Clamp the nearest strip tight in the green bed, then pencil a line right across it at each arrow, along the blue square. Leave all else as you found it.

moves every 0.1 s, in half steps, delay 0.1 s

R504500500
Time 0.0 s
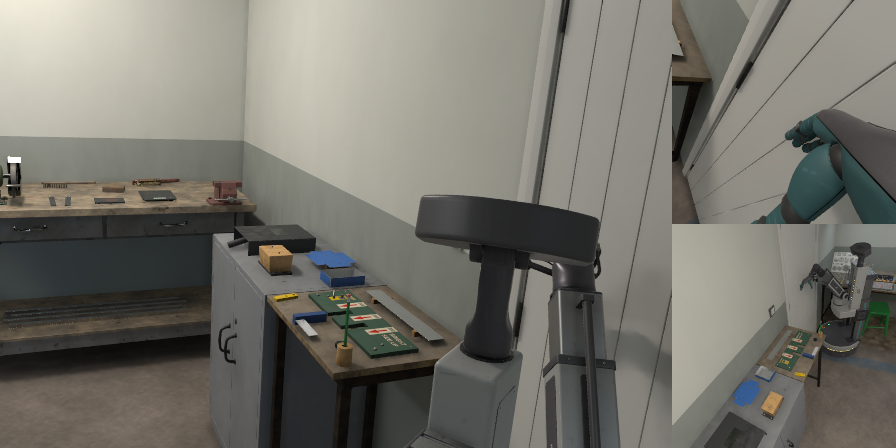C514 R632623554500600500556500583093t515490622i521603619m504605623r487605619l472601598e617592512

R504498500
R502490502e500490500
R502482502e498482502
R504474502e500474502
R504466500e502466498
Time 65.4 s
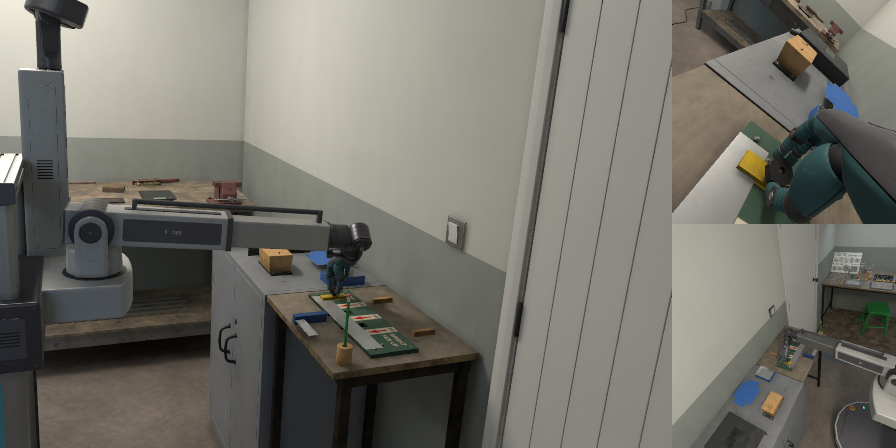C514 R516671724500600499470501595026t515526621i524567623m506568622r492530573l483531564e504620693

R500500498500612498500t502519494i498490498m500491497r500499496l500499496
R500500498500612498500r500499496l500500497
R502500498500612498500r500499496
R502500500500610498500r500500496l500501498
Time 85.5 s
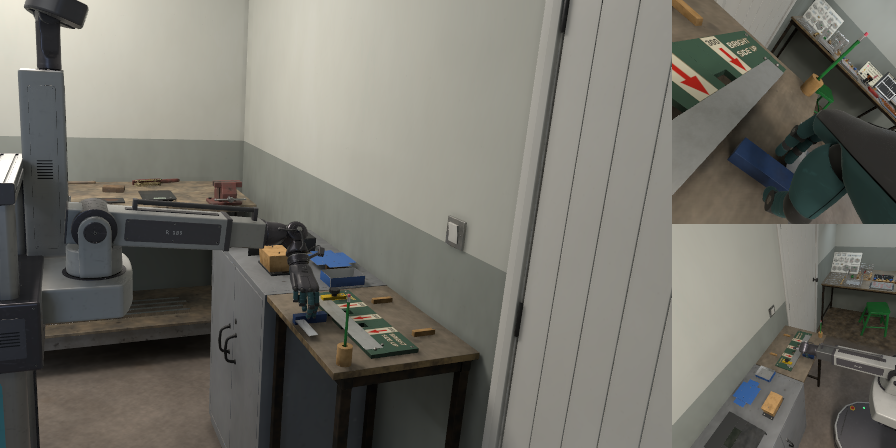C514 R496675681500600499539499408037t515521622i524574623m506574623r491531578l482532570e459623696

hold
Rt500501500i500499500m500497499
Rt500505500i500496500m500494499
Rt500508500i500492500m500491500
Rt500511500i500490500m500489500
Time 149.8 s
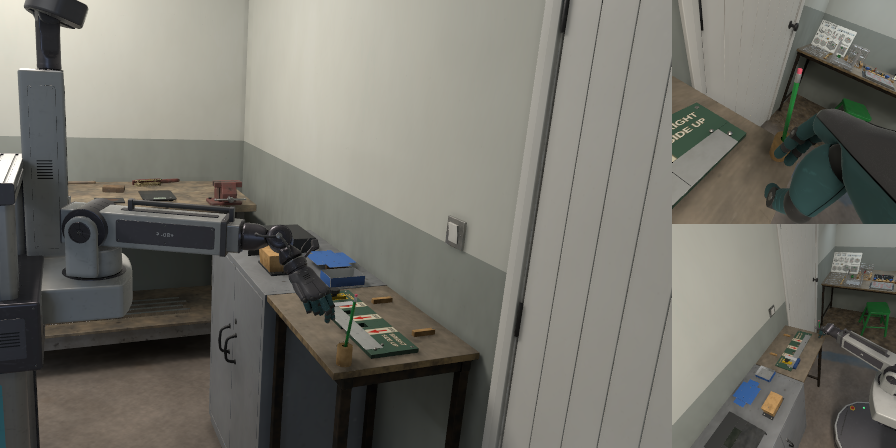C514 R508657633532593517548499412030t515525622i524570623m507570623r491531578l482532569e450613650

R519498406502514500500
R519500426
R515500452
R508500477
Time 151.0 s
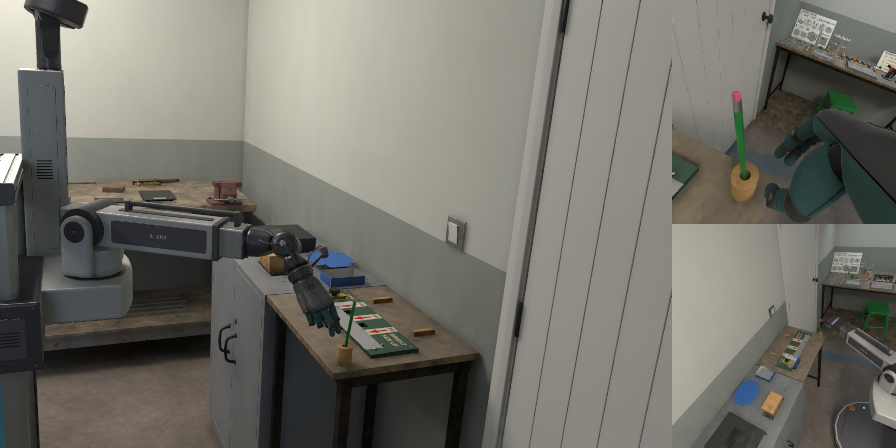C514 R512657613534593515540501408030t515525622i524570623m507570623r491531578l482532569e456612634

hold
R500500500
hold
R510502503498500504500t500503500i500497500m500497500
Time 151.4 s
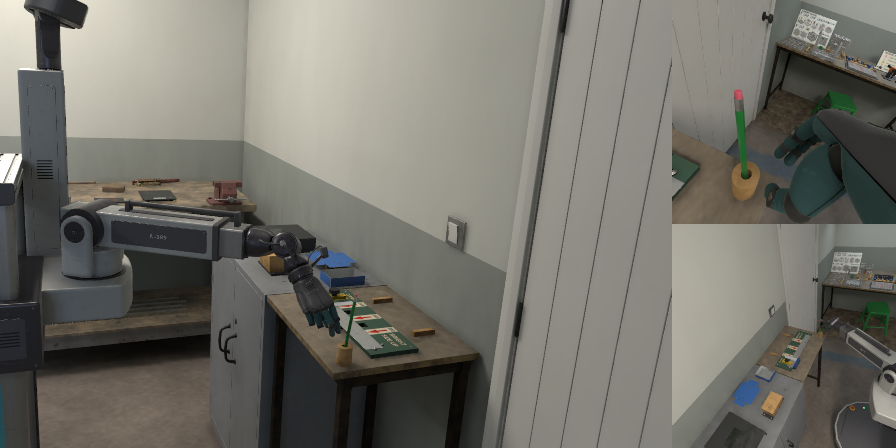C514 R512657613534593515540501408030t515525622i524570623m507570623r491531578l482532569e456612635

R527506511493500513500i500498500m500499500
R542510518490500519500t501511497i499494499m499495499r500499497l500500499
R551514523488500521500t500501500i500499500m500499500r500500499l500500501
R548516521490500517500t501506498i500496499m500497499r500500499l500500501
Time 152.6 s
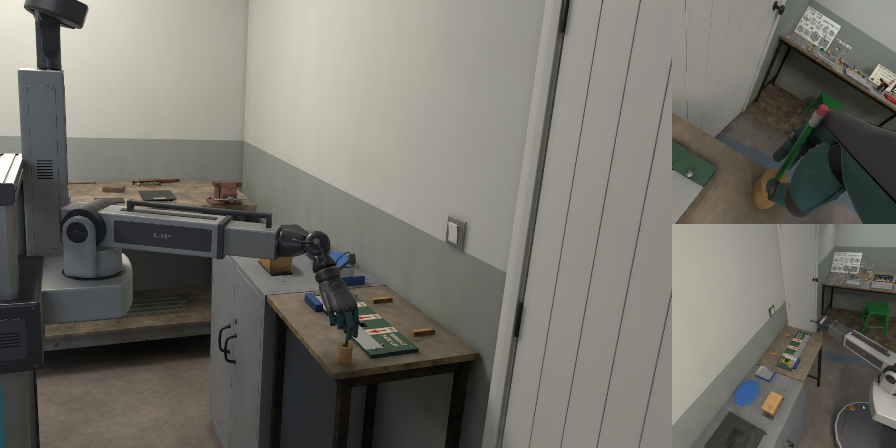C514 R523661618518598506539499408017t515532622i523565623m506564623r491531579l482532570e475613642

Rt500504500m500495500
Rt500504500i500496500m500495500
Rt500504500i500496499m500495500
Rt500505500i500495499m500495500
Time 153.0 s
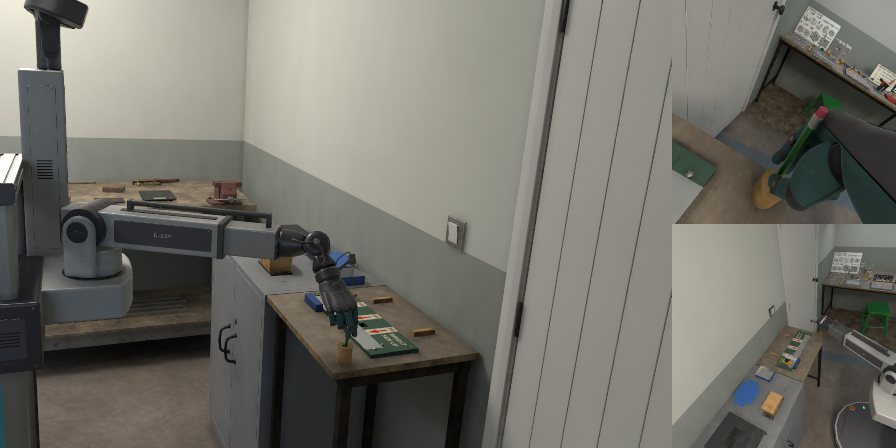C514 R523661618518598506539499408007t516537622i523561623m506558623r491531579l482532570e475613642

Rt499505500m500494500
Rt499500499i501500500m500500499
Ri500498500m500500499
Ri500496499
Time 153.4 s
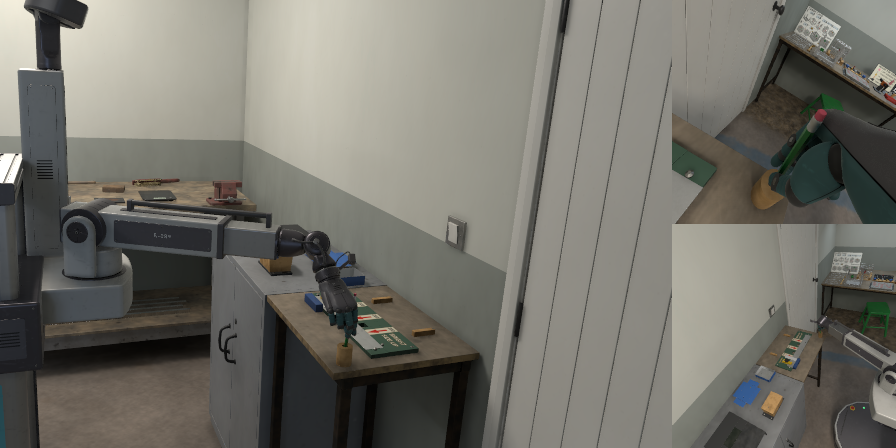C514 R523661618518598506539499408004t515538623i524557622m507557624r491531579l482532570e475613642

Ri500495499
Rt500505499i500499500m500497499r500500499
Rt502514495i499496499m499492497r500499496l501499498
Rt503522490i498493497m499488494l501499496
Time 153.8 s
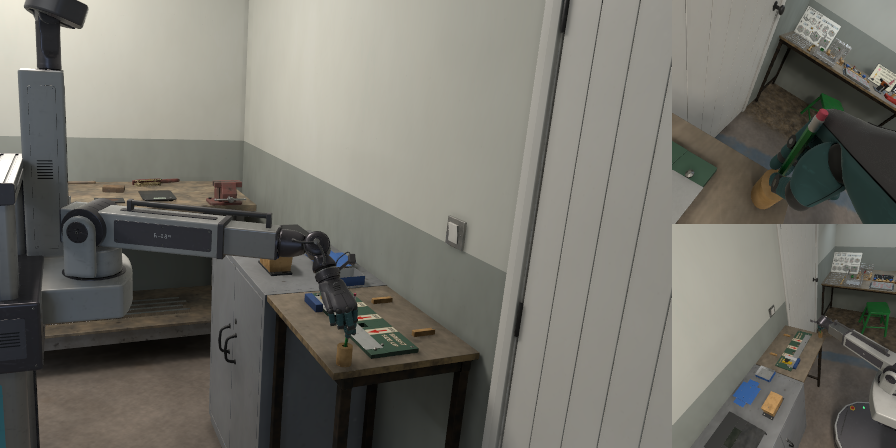C514 R523661618518598506539499408001t515539622i524553621m507557623r491531578l482532570e475613642

Rt503522489i498491497m499487493r500499496l502499496
Rt502522489i498492497m499486493r500499496l502499496
Rt501521490r500499496l502500496
Rm498487494r500499496l501499496
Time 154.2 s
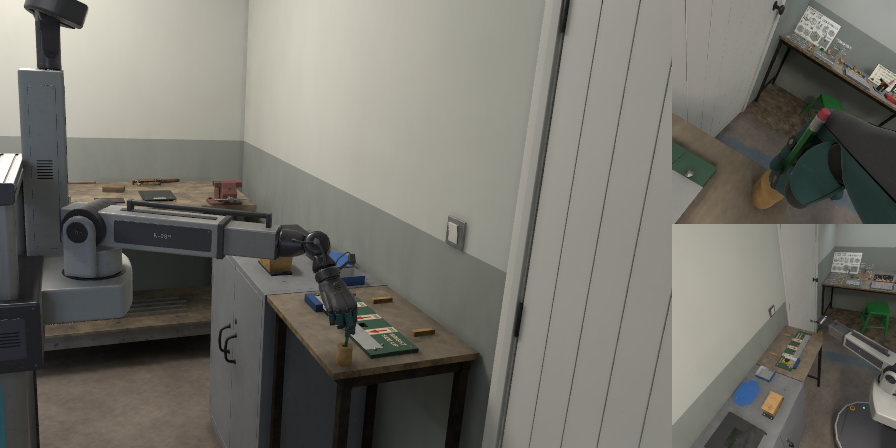C514 R523661618518598506539499408000t517541621i523551620m507555622r492530574l483531565e475613642

Rt500522489i498494498r500499496l501499496
Rt500521490i498495498m499489495r500499496l500499496
R502492500t499519491i499496498m500490495r500499496
R500484500t499517492i499496499m500491496r500499496
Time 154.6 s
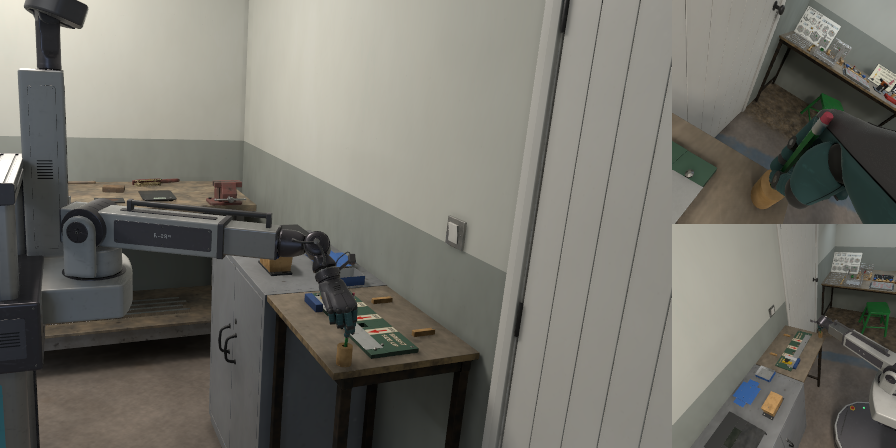C514 R523661618518598506539499408000t517541621i522551620m506554623r492529570l484530559e475613642

R502470502t499517493i500497499r500500496l500501499
R504462502t498516493m500491496r500500496l500501499
R504474502t498515493l500501499
R502490502i499498499m500491496r500500497
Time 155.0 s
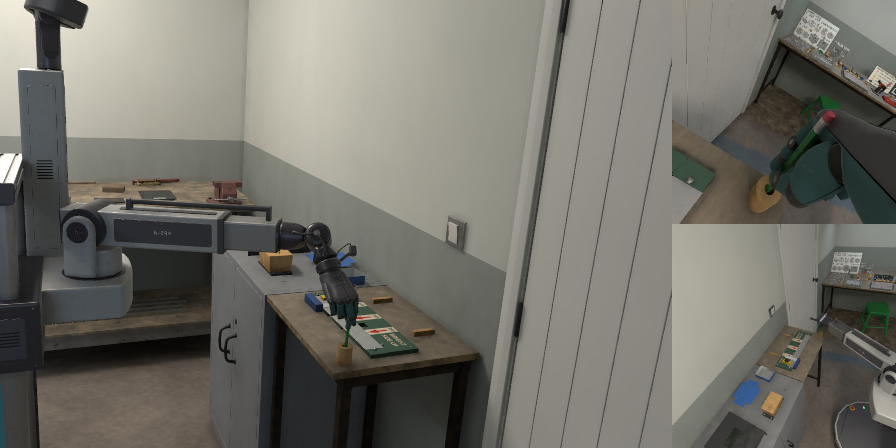C514 R524655618518598506540499408000t516541622i523551620m506555623r492528566l483531557e476608642

Rt498515494m499491496
hold
R502498500t498514494r500501498
R504488502
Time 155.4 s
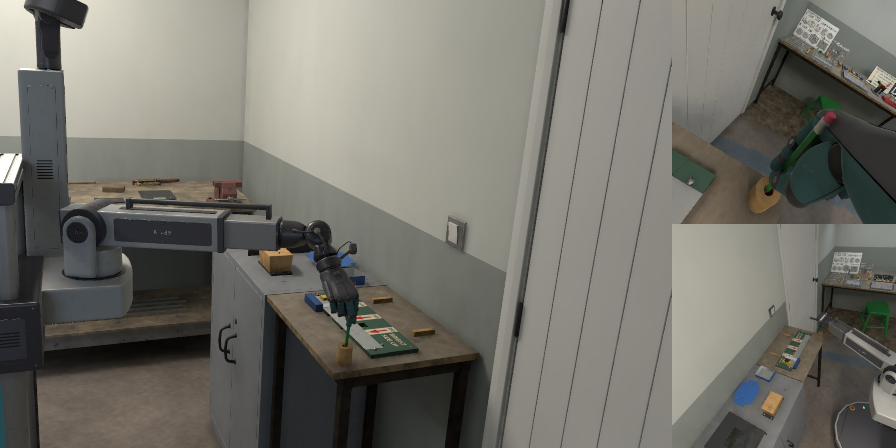C514 R524654618518598506539499408000t516540622i523551620m507555623r492528565l483531556e476607642

R504474502
R506458503t497514493
R507450505
R507456509
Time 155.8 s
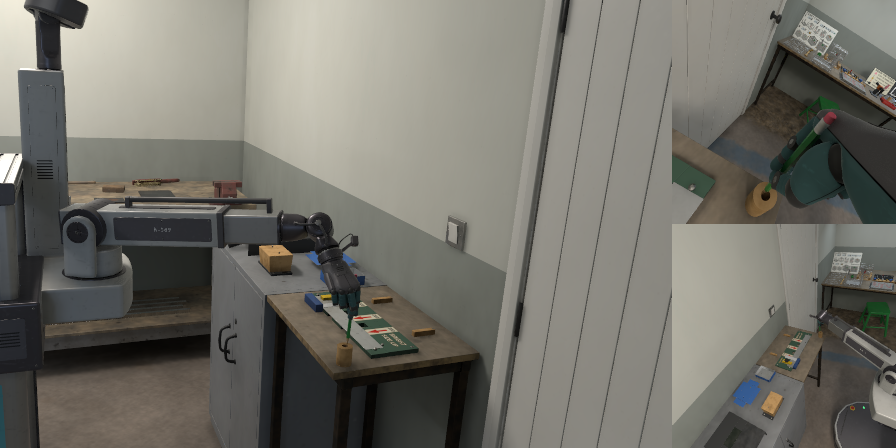C514 R525647619518598506539499408000t516540622i523551620m507555623r492529564l483531556e476603642

R504466518
R502484540504500500500
R498502562506500499500
R496512583508500501500
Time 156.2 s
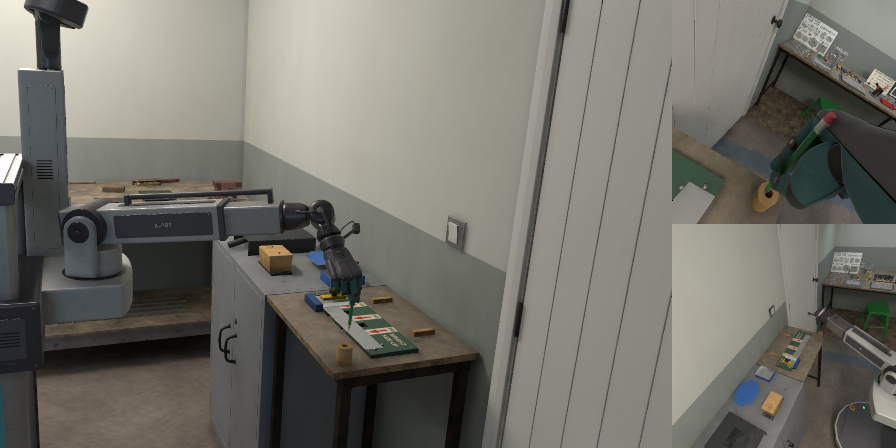C514 R525641625519598508539500408000t516540621i523551620m507555623r492529564l483531556e477596646

R495514595508502501500
R496516601510500501500t497514494i500499499
R496516601510500501500
R496514599510500501500
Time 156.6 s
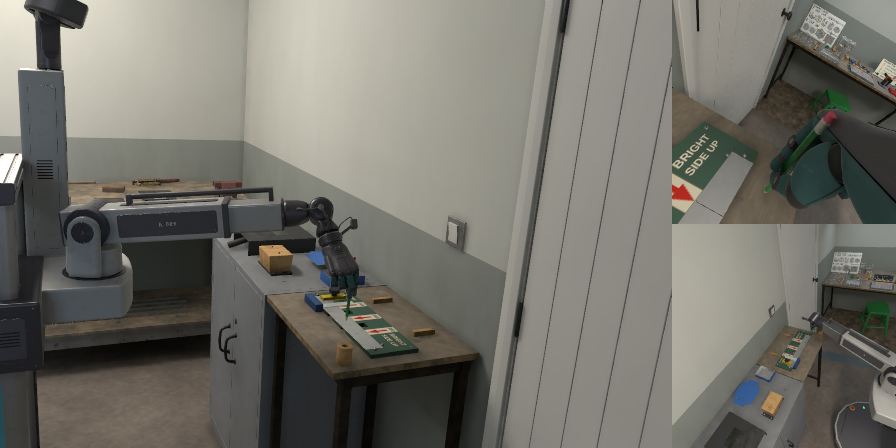C514 R524644645518597514539506408000t516540621i523552620m507555623r492529564l483531556e476598659

R496514599510500501500
R496516599512500501500
R496516601512500501500
R496514601510500501500
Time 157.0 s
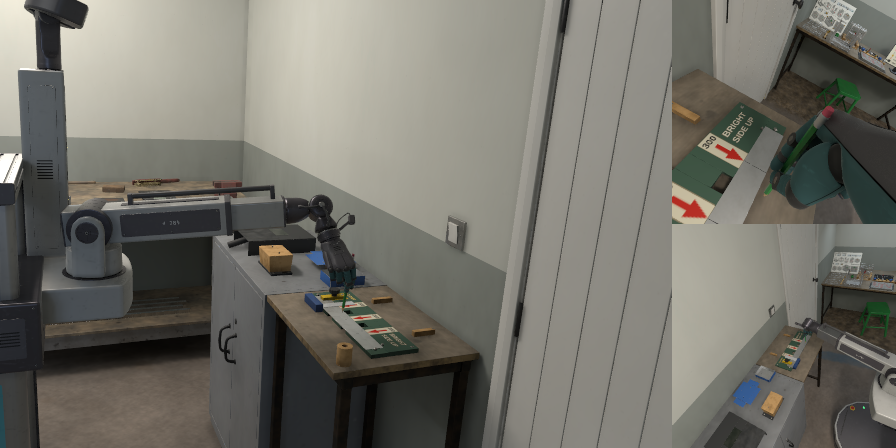C514 R523648667518596521538513409000t515540621i523552620m507556624r492529564l483531556e475599674

R494516601510500501500
R495516595510500501500i500499500m498490494
R497516587510500501500
R497516571
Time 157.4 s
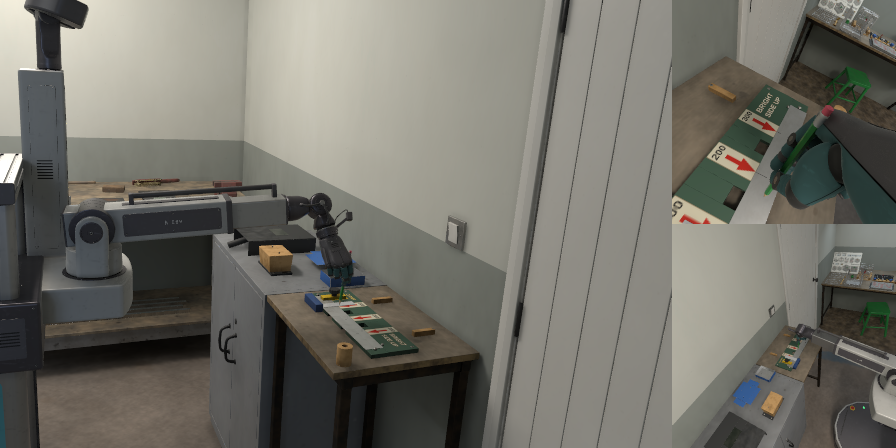C514 R522650685518595526538518409000t515541621i523552620m506556623r492529564l483531556e475601689

R498516557504500500500
R500516542t497512495
R501514534
R500510518
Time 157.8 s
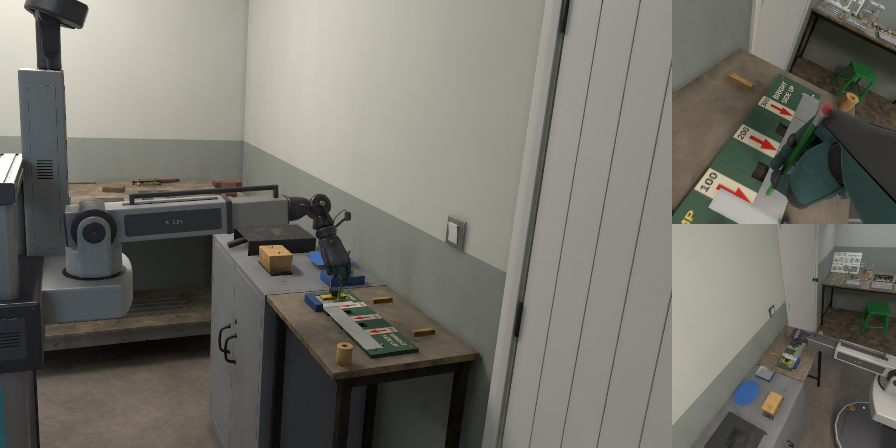C514 R521654699518594529538521410000t515541621i523552620m505556623r492529564l483531556e475604699

hold
hold
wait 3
R502498498
hold
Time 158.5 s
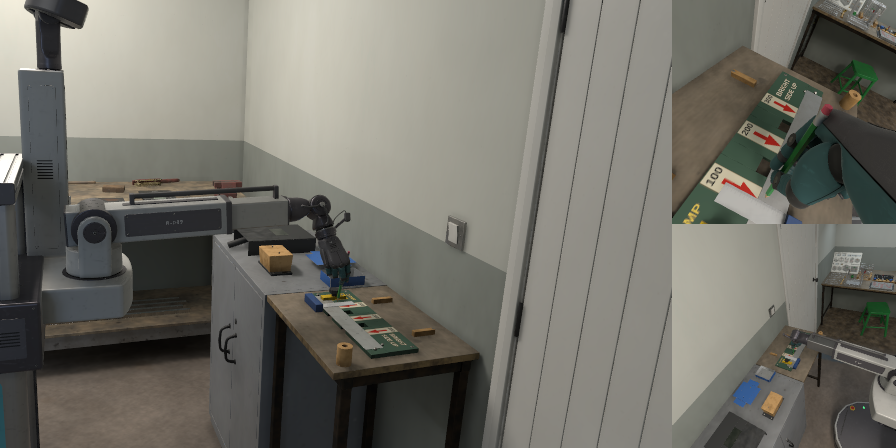C514 R521655701518594529538521410000t515541621i523552620m505556623r492529564l483531556e475605701

hold
hold
R505510506498500498500
R505518510495500494500
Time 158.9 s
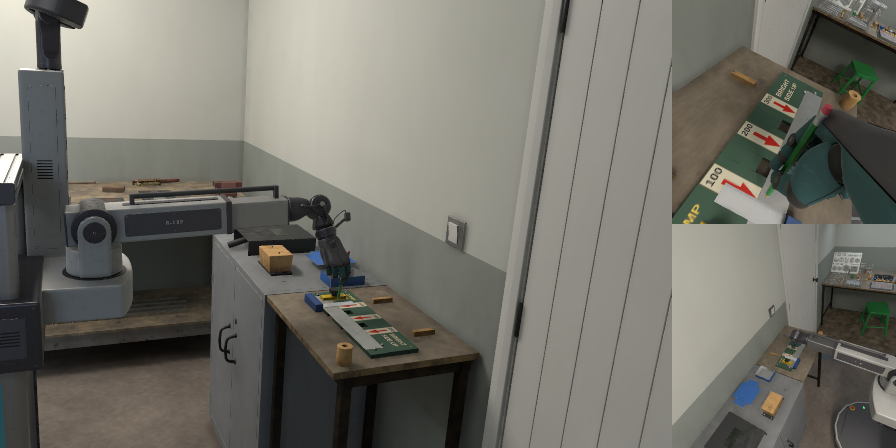C514 R521655701518594529538521410000t515541621i523552620m505556623r492529564l483531556e475605701

R505516510t496512495i499497499
R503512506
R502510502
R500510500
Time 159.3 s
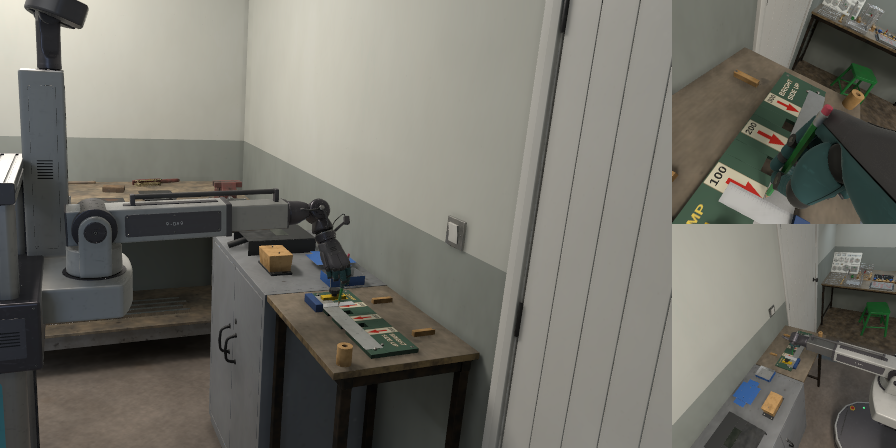C514 R522658702520594527539518410000t514541621i523552620m505556623r492529564l483531556e474608703

hold
hold
hold
R494502501
R488502501
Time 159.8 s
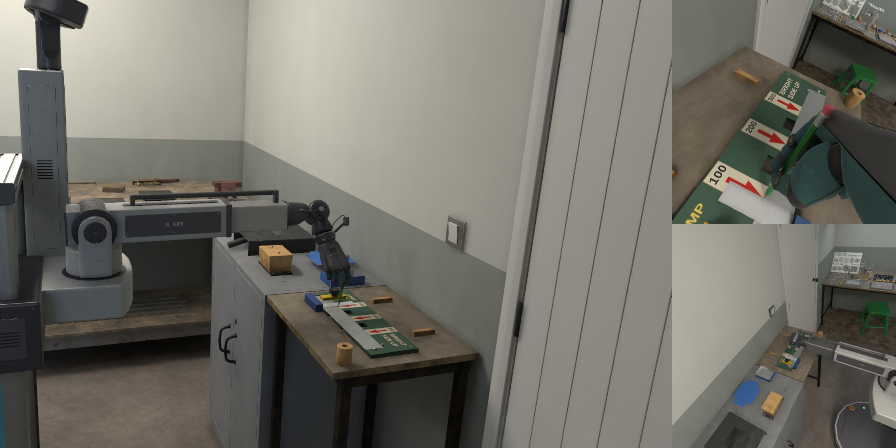C514 R522659702521594527539518410000t514541621i523551620m505556623r492529564l483531556e474609703

R482502498
R479502492
R479502490
R479502490
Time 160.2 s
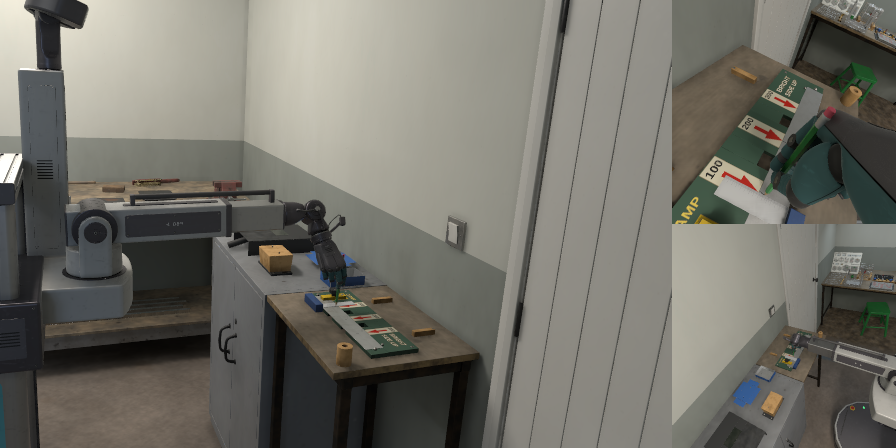C514 R518659702521594528539518410000t514541621i523551620m505556623r492529564l483531556e471609703

R479502490
R477502490
R477502488
R479504488
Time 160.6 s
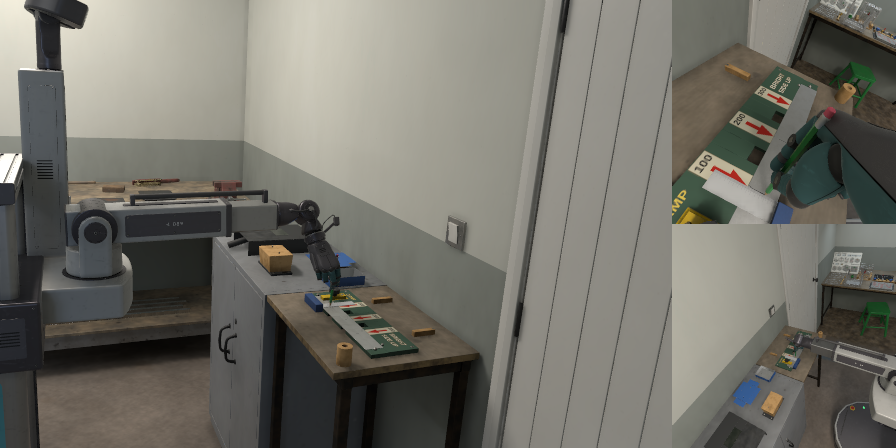C514 R514659700521594528539518410000t514541621i523551620m505556623r492529564l483531556e466609701

R479504490
R479502490
R485492487
R494482484
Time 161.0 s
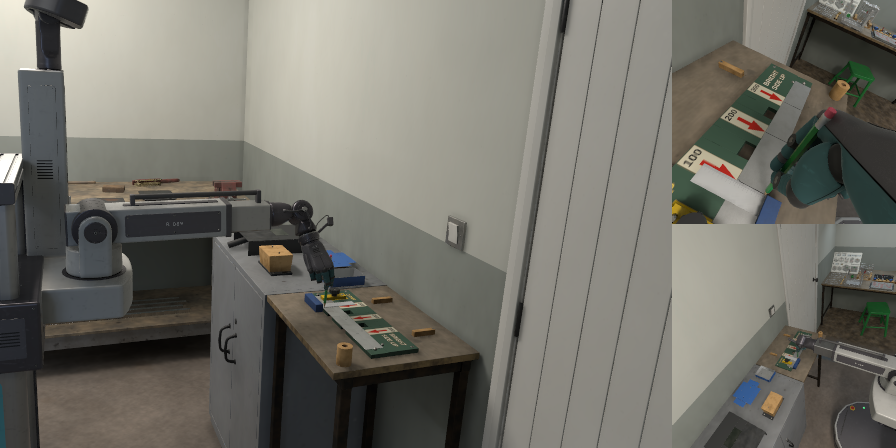C514 R509659698521594528539518410000t515541621i523551620m505556623r492529564l483531556e461609699

R500476484
R503480486
R501486490
hold
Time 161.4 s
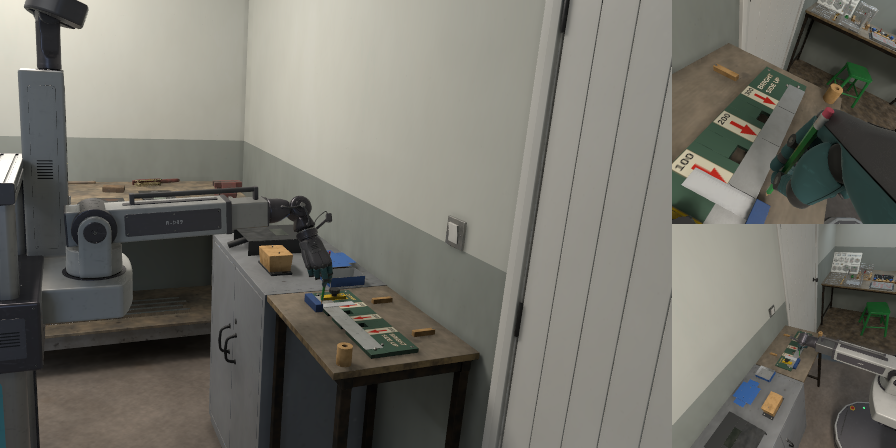C514 R508655695521594528539518410000t514541621i523551620m505556623r492529564l483531556e461605696

R502500500
hold
hold
hold
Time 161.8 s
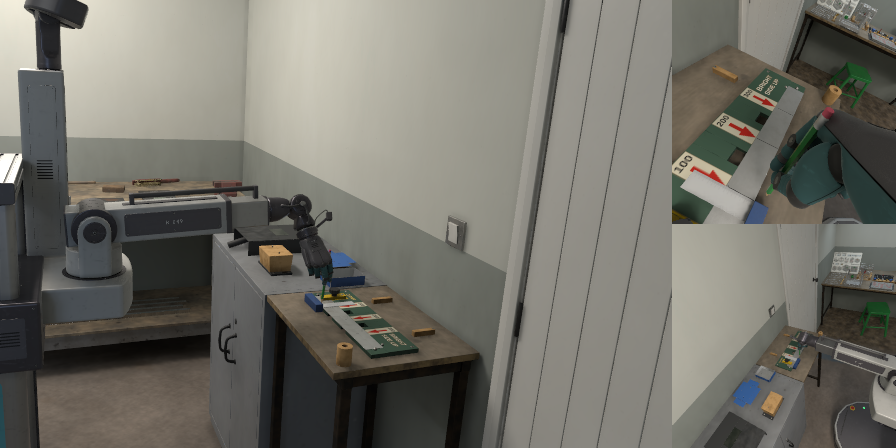C514 R508654695520594527539518410000t514541621i523551620m505556623r492529564l483531556e461605696

R505486487
R507472471498500500500
R513464446
R518462424496500500500
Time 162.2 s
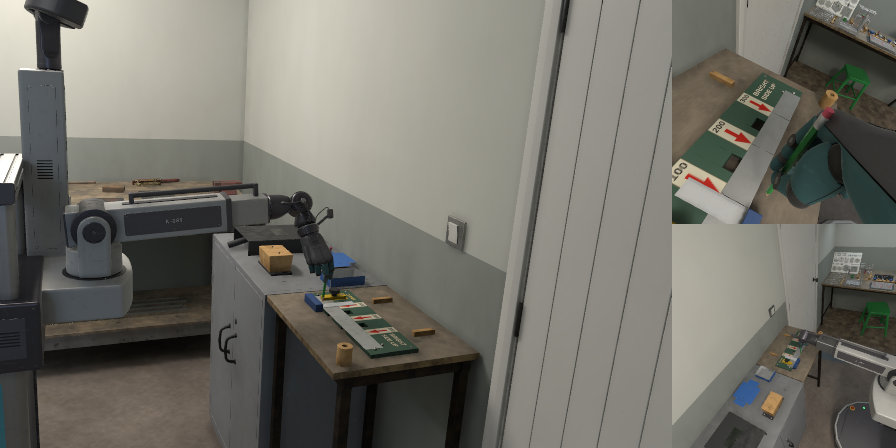C514 R509650691520594527539517409000t514541621i523551620m505556623r492529564l483531556e461602694

R524474403492500501500
R527488393490500499500
R527498389488500499500
R527502387488500499500
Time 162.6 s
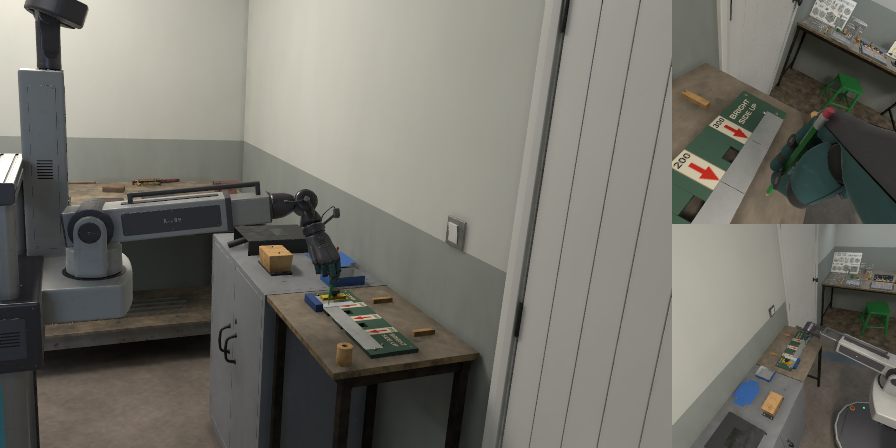C514 R513645670520595522539513409000t514541621i523551620m505556623r492529564l483531556e465598680

R529502385486500501500
R529502387486500501500
R529502389488500499500
R527502389488500499500
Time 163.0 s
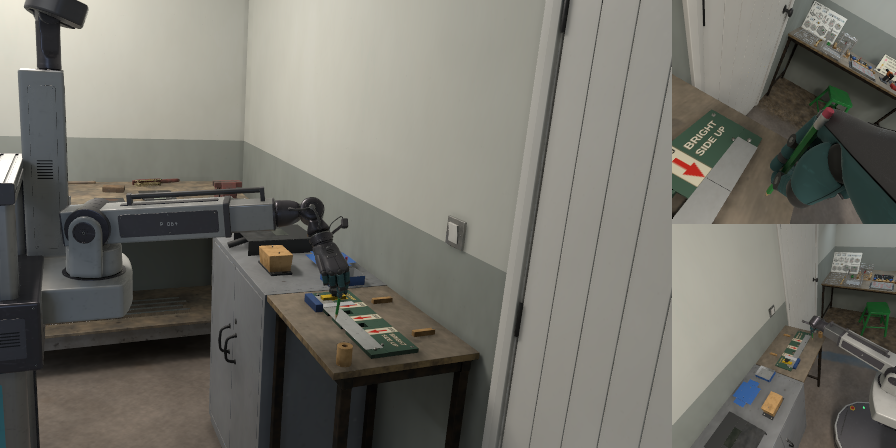C514 R519646646519597514539505408000t514541621i523551620m505556623r492529564l483531556e470599664

R525502393486500499500
R524502399488500501500
R520502422490500501500
R515502446
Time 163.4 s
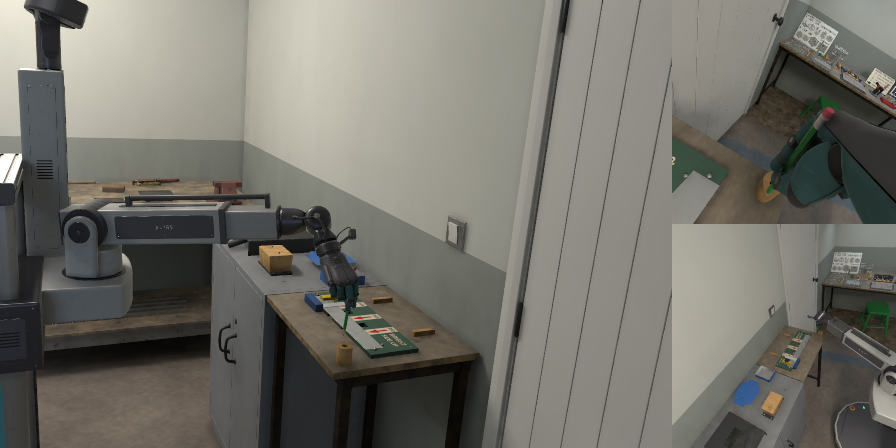C514 R524646624518598506540498408000t514541621i523551620m505556623r492529564l483531556e475600648

R508502475496500498500
hold
hold
hold
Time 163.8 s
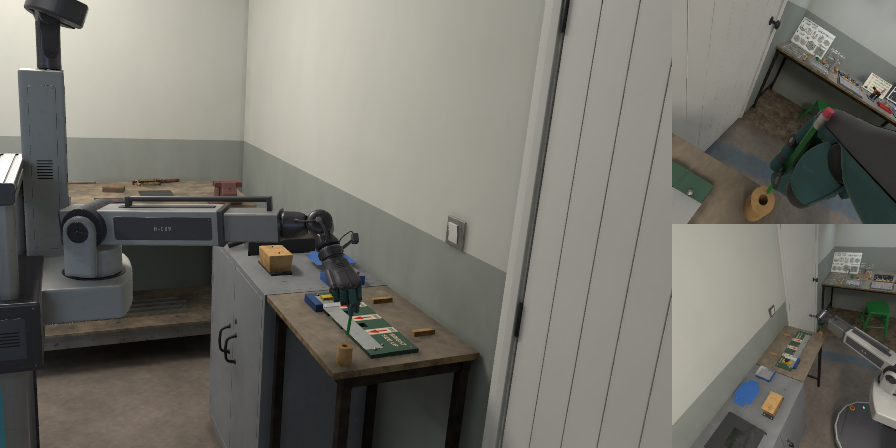C514 R525646619519598504540496408000t514541621i523551620m505556623r492529564l483531556e476601643

hold
hold
hold
R502500502
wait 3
R502516498502500502500
R502532496506502503500
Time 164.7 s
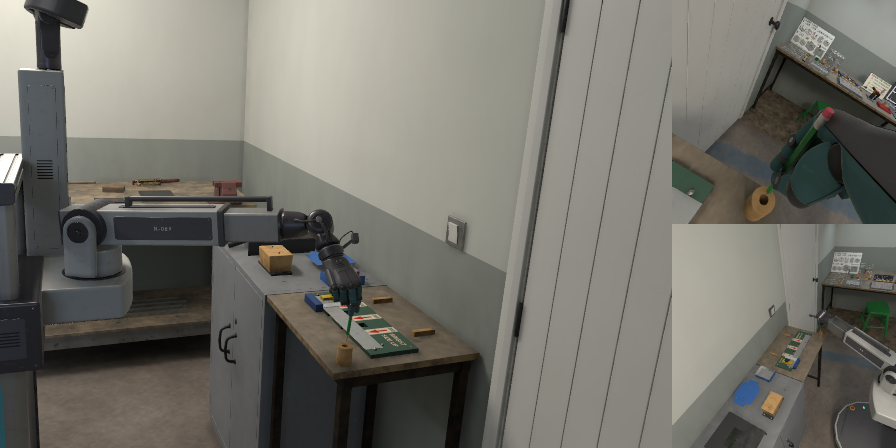C514 R525646619519598504540496408000t514541621i523551620m505556623r492529564l483531556e476601643

R500542496
R498546498502500502500
R496542500
R498532500
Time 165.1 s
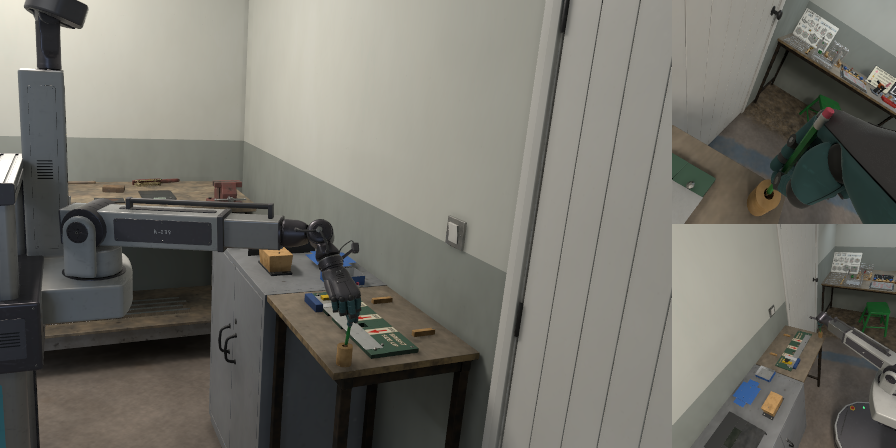C514 R525654618518598506539499408000t514541621i523551620m505556623r492529564l483531556e477607642

R498524500
R498518500
R500512500
hold
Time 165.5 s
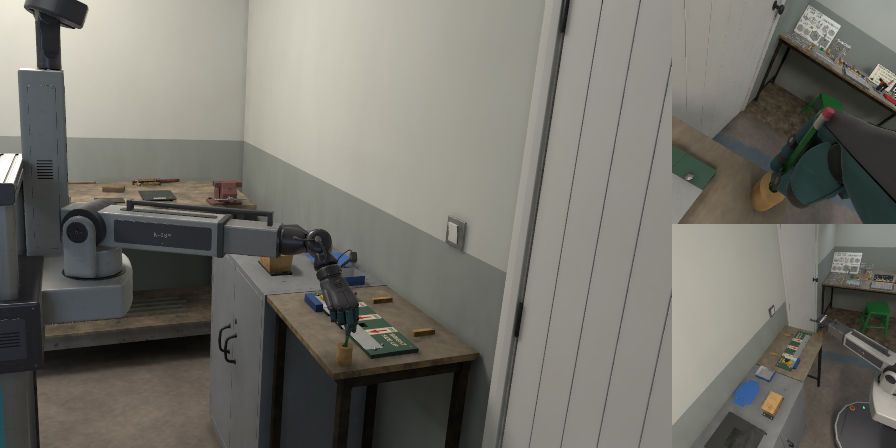C514 R524660618517598507539499408000t514541621i523551620m505556623r492529564l483531556e476612642

hold
hold
Rt498506498i500499500m501495498r500500499
Rt500501500i500501500m500501500r500500501
Rt500499500r499500500
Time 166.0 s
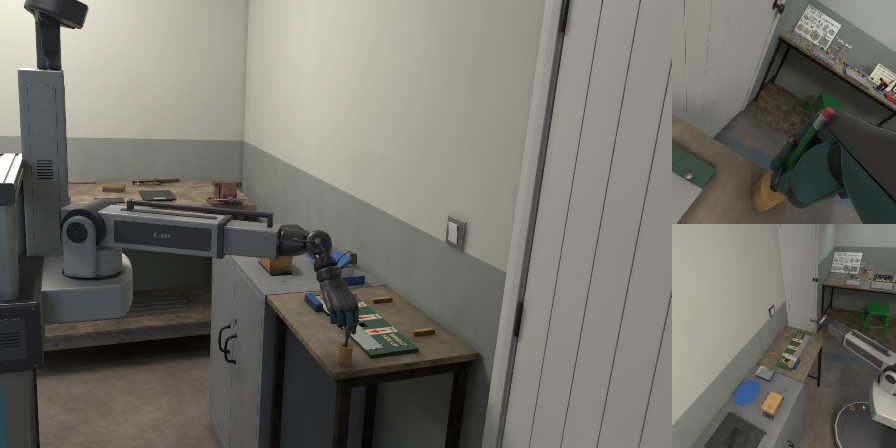C514 R524660618517598507539499408000t514541622i523551620m505556623r492529564l483531556e476612642

Rr500500499
Rt500499499i500501500m500500499r500500499
Rm500501499
Rt500495500i500505501m500505500r500500501
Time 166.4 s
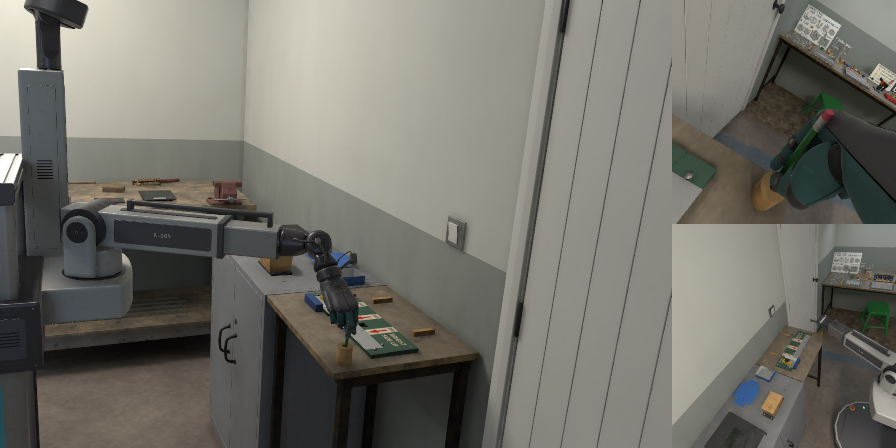C514 R524660618517598507539499408001t514539622i523553621m505558623r492529565l483531557e476612642

Rt500490500i500510502m500509500r500500503l500500502
Rt500489501i501513502m501510501r499501509l500500509
Ri501511501m501506500l500500506
Rt501496500i500506500m501502500r499501506l499501509
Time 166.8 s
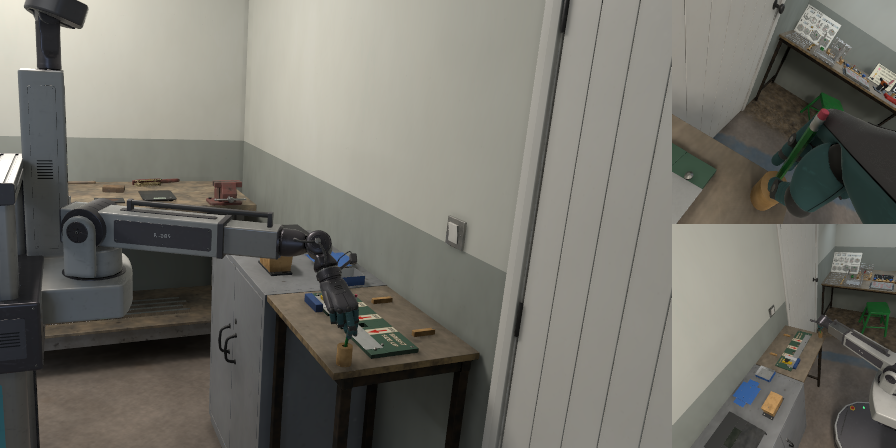C514 R524660618517598507539499408018t514531622i523562623m505566623r492529568l483531559e476612642

Rr500501503
Rr500501503l500501506
Rr500501503
R492498497502500496500t500498500i500502500m500502500
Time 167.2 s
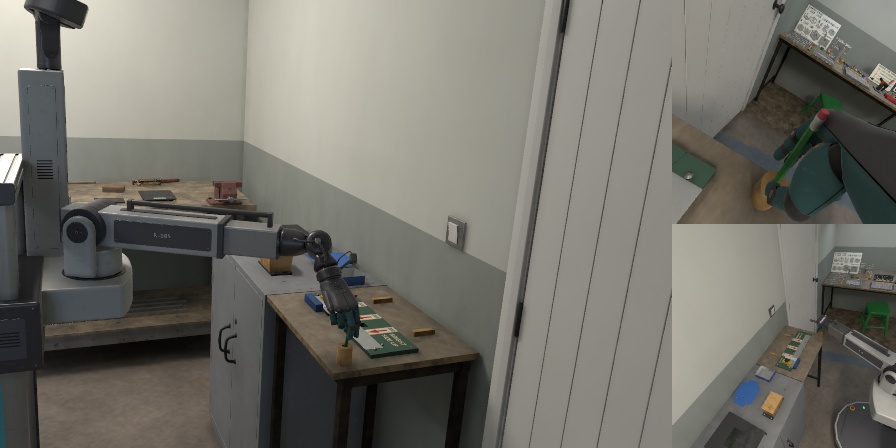C514 R524660618517598507539499408026t515527622i523568623m506568623r492530576l482532568e476612642

R473496489505500489500l500501502
R456494484508500483500
R448492483510500479500
R448494505510500481500t500496500i500504500m500503500
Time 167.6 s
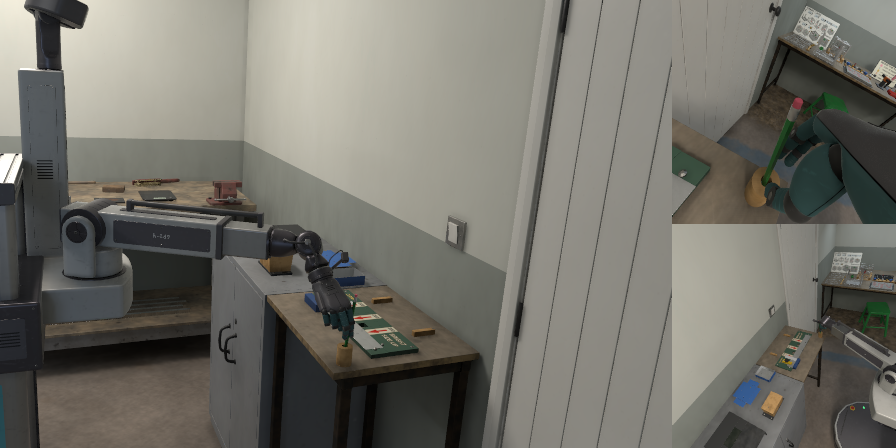C514 R519660616524597510539499408029t515525622i523569623m506570623r491531578l482532570e468612639

R456496539507500487500i500505500m500504500
R469498573501494494500
R480500597498486498500
R489504608492470503500
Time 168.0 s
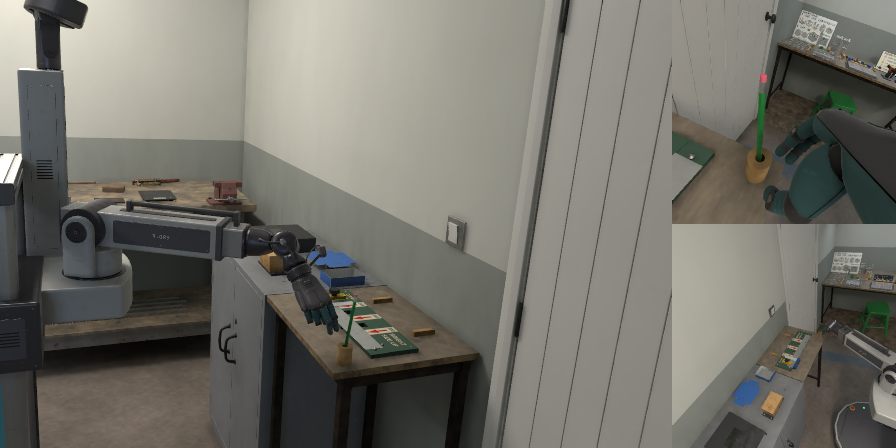C514 R510658623534593515541499409036t515522622i523574623m506574623r491531578l482532570e454613643

R497506611488454505500
R501508614487444507500
R504508618485438508500
R502506620485436508500
